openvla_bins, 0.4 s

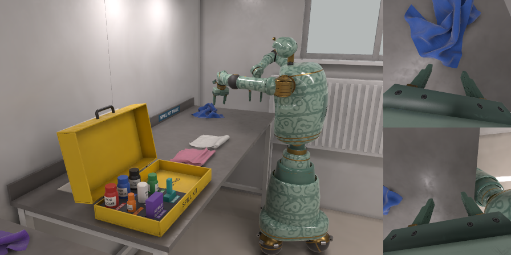R 463 -201 2410, 0 96 29, 96 8 -27, 65. L 203 -182 2444, -8 85 51, 94 -11 32, 70. Base. Camera 667, -1 -96 -30

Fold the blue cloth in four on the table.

128 128 128 128 128 128 151 128 132 130 128 133 129 161 128 128 128
